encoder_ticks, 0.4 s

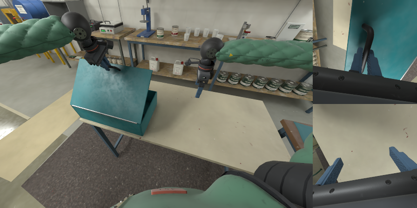R joints 111 72 -108 132 -84 87 -5, 557 -342 243, 1 0 -100, 90 -44 0, 106. L joints 98 48 -86 119 84 -79 -48, 721 120 338, 34 -19 -92, -80 46 -39, 12. Torso joints 680. Base. Head -12 46. Camera 135 -18 622, 68 -14 -72, -21 -98 0
3316,2871,814,3550,1088,3037,1990,106,3164,2596,1075,3402,3005,1147,1507,12,680,0,0,2048,1911,2572

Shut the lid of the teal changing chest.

3316,2871,814,3551,1088,3037,1990,106,3156,2584,1070,3388,2995,1150,1510,8,680,0,0,2048,1912,2572
